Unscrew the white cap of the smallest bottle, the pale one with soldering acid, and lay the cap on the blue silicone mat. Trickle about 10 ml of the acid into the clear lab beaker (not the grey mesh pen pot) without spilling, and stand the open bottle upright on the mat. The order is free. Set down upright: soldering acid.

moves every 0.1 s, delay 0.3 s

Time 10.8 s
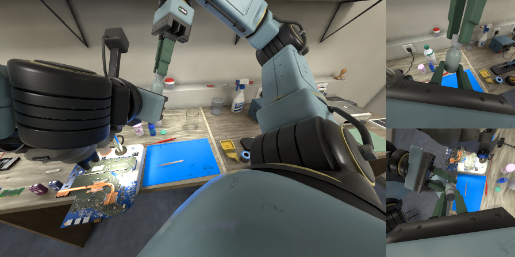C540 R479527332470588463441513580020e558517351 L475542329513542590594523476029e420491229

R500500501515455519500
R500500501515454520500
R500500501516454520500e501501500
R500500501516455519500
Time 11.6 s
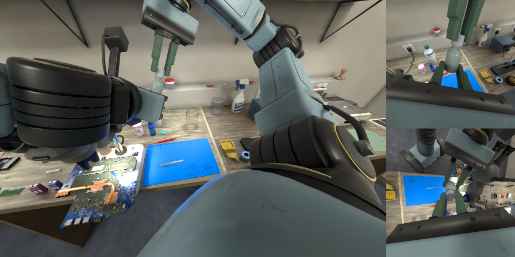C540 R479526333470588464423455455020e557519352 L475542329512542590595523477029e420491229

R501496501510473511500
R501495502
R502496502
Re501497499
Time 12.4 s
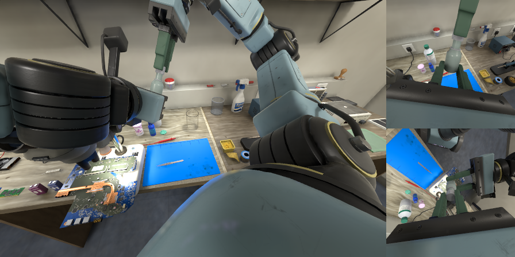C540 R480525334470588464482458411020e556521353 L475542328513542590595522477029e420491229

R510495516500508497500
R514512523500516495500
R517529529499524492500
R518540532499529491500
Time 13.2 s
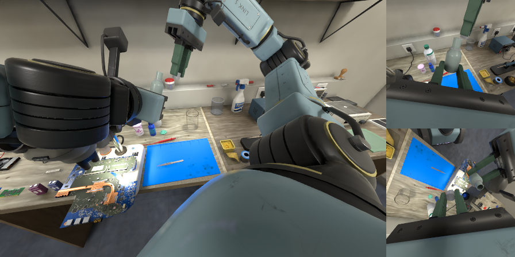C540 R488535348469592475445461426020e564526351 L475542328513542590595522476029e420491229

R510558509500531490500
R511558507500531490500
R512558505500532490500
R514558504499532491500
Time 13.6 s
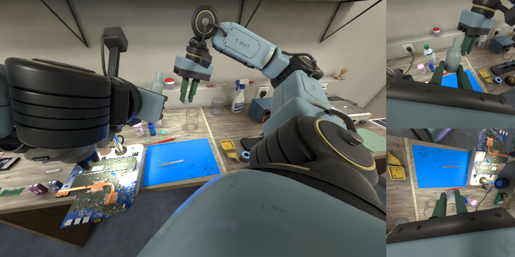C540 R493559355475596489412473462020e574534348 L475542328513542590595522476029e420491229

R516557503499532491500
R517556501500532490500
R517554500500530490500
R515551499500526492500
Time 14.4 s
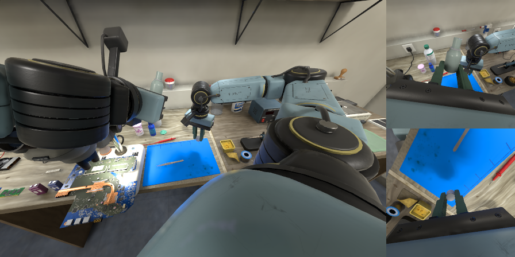C540 R506608357499600500412499547020e579540345 L475542328512542590595522477029e420491229

R500513500
R500509500
R500505500
hold
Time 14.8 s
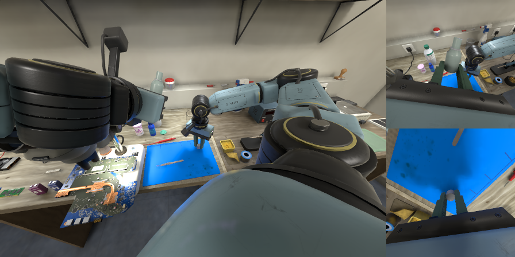C540 R506619357500600500414500551020e577541346 L475542328512542590595522477029e420491229

hold
R500500500500500500516
hold
hold
hold
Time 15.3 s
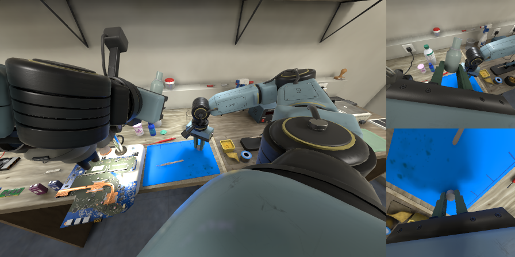C540 R506621357500600500414500551020e576541346 L475542329512542590595522477029e420491229

R500495500500500500504
R500485500
R498473498498501501505
R493463493494503504500
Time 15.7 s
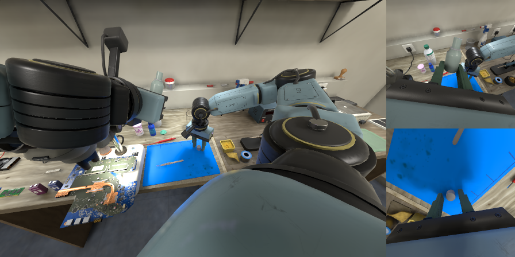C540 R506621357500600500414500551036e576541346 L475542329513542590595522477029e420491229

R485459485488506510500
R476460475481509516500
R471461469476512521500
R470460469474513522500
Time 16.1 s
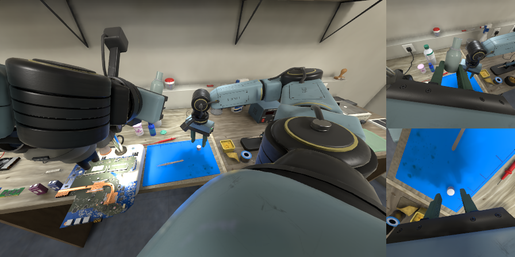C540 R505610356497600496415499552045e579540345 L475542329513542590595522477029e420491229

R472456472473513523500
R476451476473513523500
R483446482473513523500e518505484 Le500500500
R489441487474513522500
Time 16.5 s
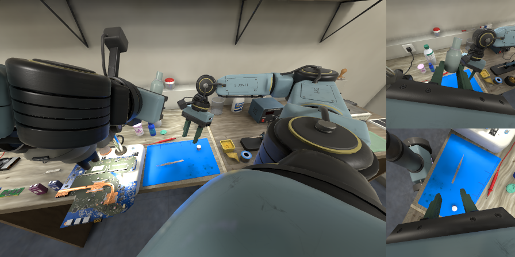C540 R494593344467589469425496566045e584539341 L475542329513542590595522476029e420491229

R494437493474513522500
R498436497475512521500
R501438499477511520500
R502441500478511519500e514513482
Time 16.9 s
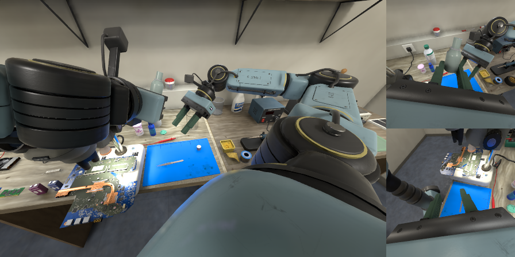C540 R486570336434556450440501580045e591540335 L475542329513542590595522476029e420491229

R502451501481509516500
R502465501486506511500
R501480501492504506500
R500492500497502503500
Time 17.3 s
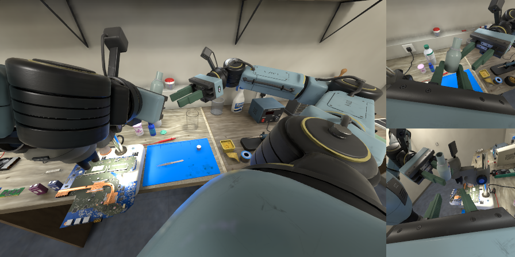C540 R486543335415516450452514587045e598543327 L475542329513542590595522476029e420491229

R500499500499500501500
hold
hold
R491500496499500500500
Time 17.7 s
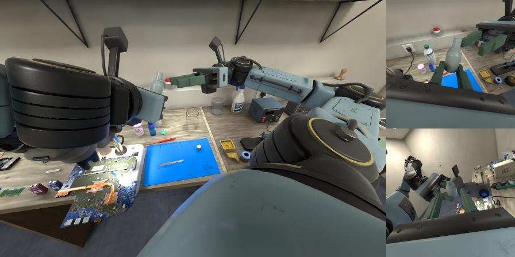C540 R487533335411499455456520587045e600546324 L475542329512542590595522477029e420491229

R483501493
R480501491499499500500
R482500491
R484500491
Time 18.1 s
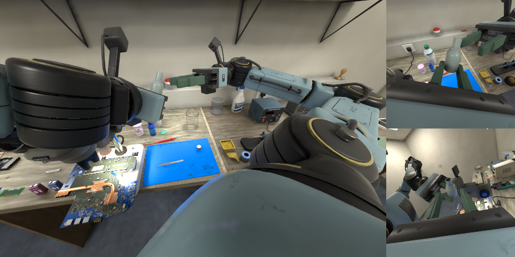C540 R485533335411499455455521587045e599546325 L475542329512542590595523477029e420491229

R486500493500501500460
R492500495500500500460
R498500498500500500465
hold
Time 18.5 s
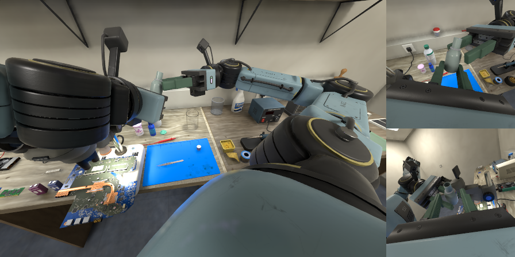C540 R477533331411498454455522586045e595544330 L475542329512542590595522477029e420491229

hold
hold
L501500500500500500517
hold
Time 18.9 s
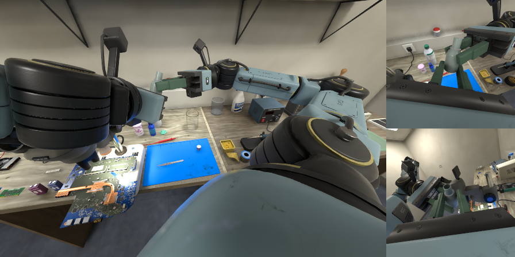C540 R475533330411498454455522587029e595544331 L475542328512542590595522477029e420491229

hold
hold
R501498504 L499498497500500500503
R503494510 L498495490
R506494516499501499500 L497492483500500500503
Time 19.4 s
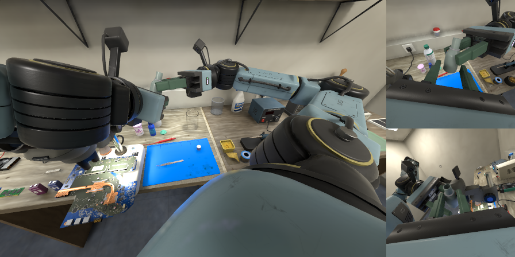C540 R475533329411498454455522587029e594544331 L476542328512542590595522477046e420491229

R507498521498502497500 L497491480
R508509527496505494500 L498491481500500500503
R507522533493508491500 L498493483
R508532537491510488500e503500496 L498496488
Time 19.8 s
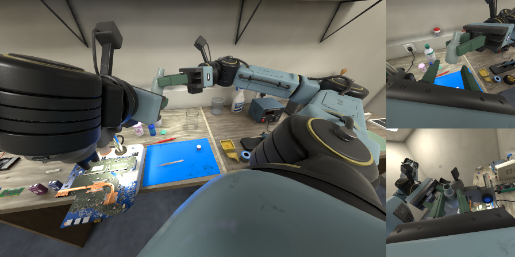C540 R477531333411499455456523587029e594543331 L475540324512542590595522477052e418489226

R508536539490511486500 L499498495
R509537539491512486500
R510537537491511486500
R511536535491511487500
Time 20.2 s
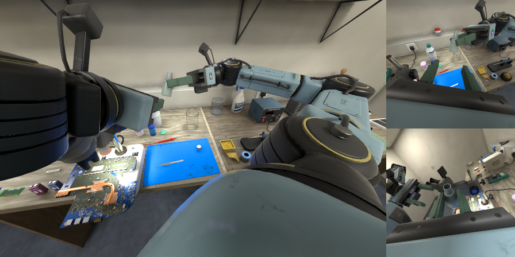C540 R480539347407506464468536588029e596543330 L474537317512541590595523477055e416486220

R511535533492510487500
R512535532492510487500
R512535532492510487500
R513535533492510488500
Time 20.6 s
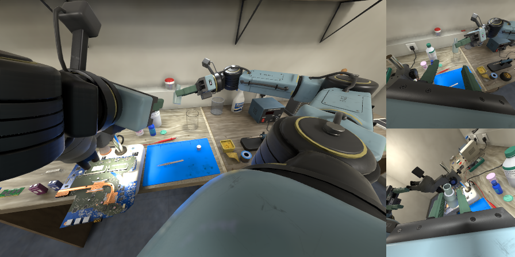C540 R485555363405521478492552585029e596540330 L474536317512542590595522477055e416486220

R513534532492510488500
R512533530492510488500
R511530527493509489500
R509524522494507492500
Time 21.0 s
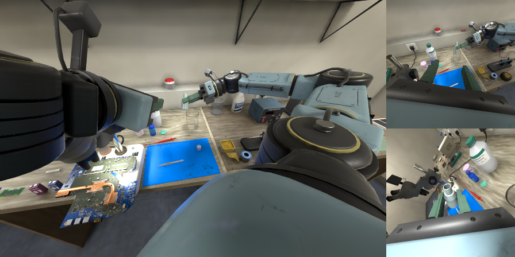C540 R490570377408537488514562577029e594538333 L474536317512542590595522477055e416486220

R507516516496505494500
R504510509498503496500
R501504503
hold
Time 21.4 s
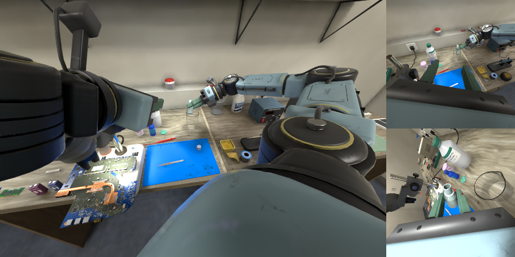C540 R495583389413549494533566567029e590538337 L474536317512542590595522477055e416486220

hold
hold
hold
hold
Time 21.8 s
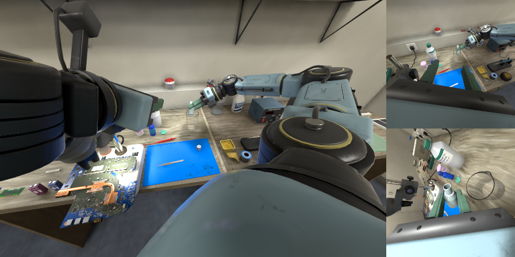C540 R496586391415552496537566565029e588538338 L474536317512542590595522477055e416486220

hold
hold
R501504499494500500500
R501509498488500500500
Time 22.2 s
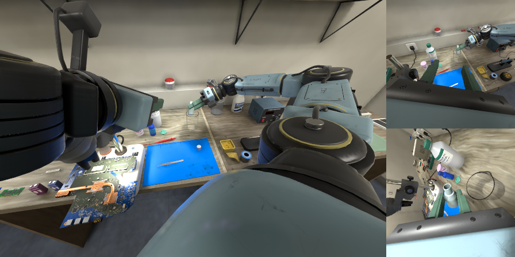C540 R496586391415552496537566565029e588538338 L474536317512542590595522477055e416486220

R501511498483500501500
R501509498481500501500
R501508498480500501500
R500507498481500501500
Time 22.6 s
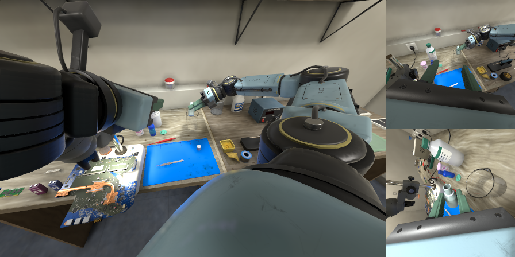C540 R496587391415551491537572559029e587538339 L474536317512542590595522477055e416486220

R500504498483500500500
R500501499484500500500
R500500499485500500500
R500500499486499501500
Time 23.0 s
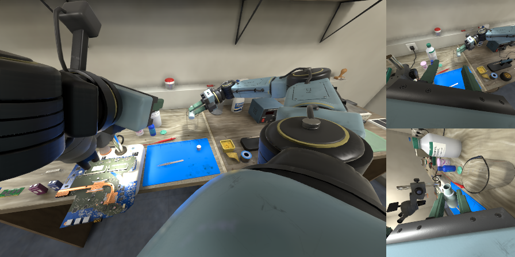C540 R496591390414545477536586536029e581540343 L474536317512542590595522477055e416486220

R500499500487500501500
R500499500488500500500
R500499500491500500500
R500499500493500501500
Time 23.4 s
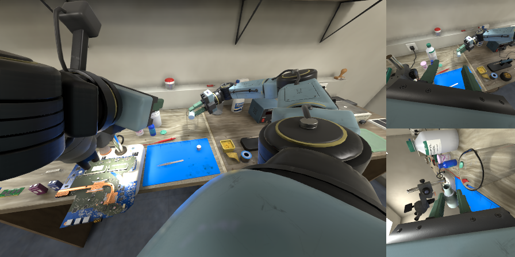C540 R497591389414538467535592516029e577542346 L474536317512542590595522477055e416486220

hold
R500500500499500500500
hold
R499500500501500500500
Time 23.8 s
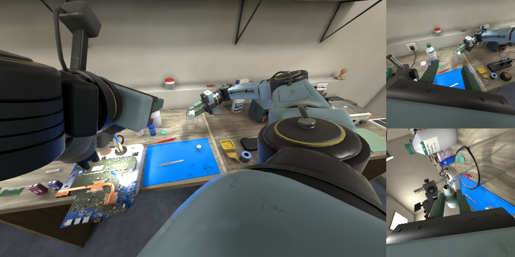C540 R497591389413533462534594502029e574543348 L474536317512542590595522477055e416486220

R500501500508500500500
R500501500516500499500
R501498501526500499500
R500495502534500499500
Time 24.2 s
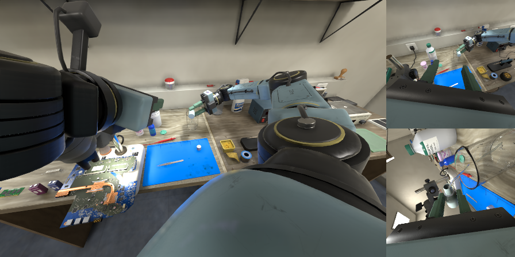C540 R496591389413532462535594501029e573543348 L474536317512542590595522477055e416486220

R500492503535500499500
R500490504531500499500e522496483 Le499500500
R501490504524500499500
R500491503516500500500
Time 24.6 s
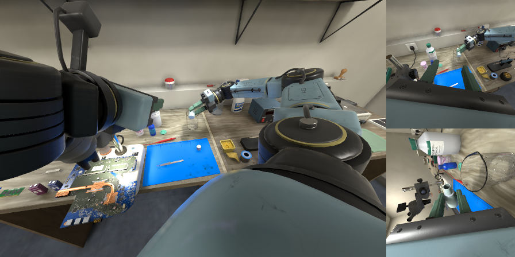C540 R496590390414545476536587534029e581540343 L474536317512542590595522477055e416486220

R500495501508500500500
hold
hold
hold
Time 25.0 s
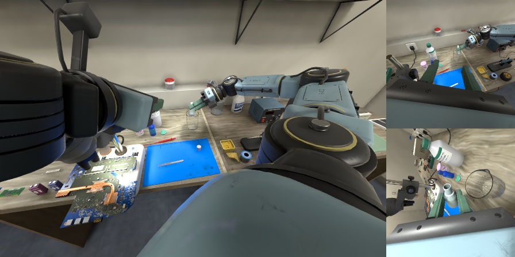C540 R497586391415552494537568563029e588539338 L474537317512542590595522477055e416486220

hold
hold
hold
hold
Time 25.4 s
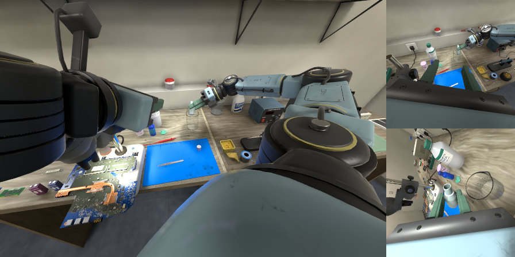C540 R496586391415552495537567565029e589539337 L474537317512542590595522477055e416486220

hold
hold
hold
hold
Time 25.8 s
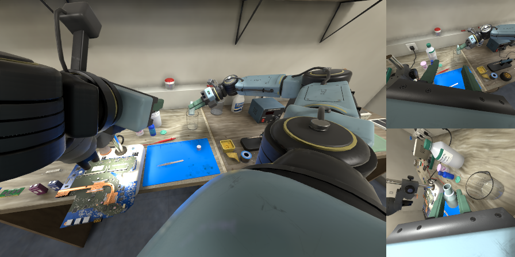C540 R496586391415552495537567565029e589539337 L474537317512542590595522477055e416486220

hold
R493501495504497501500
R485502488507493502500
R475502480511488504500
